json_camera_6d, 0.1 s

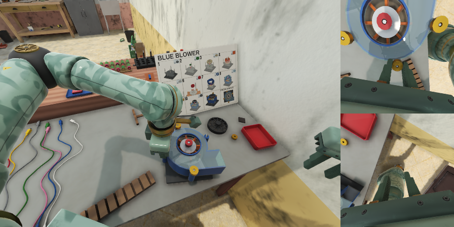R 390 144 346, 0 70 72, 84 39 -38, 34. L -20 120 429, 0 69 72, -12 72 -69, 23. Base. Head 15 46. Camera 524, 0 -70 -72
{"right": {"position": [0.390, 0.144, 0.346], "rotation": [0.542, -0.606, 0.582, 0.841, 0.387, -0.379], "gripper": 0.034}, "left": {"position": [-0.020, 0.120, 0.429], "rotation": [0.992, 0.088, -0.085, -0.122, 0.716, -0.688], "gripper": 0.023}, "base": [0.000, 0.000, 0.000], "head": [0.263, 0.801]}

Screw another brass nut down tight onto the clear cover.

{"right": {"position": [0.391, 0.144, 0.347], "rotation": [0.542, -0.606, 0.583, 0.840, 0.387, -0.379], "gripper": 0.034}, "left": {"position": [-0.020, 0.123, 0.432], "rotation": [0.848, 0.381, -0.369, -0.530, 0.612, -0.587], "gripper": 0.000}, "base": [0.000, 0.000, 0.000], "head": [0.262, 0.801]}
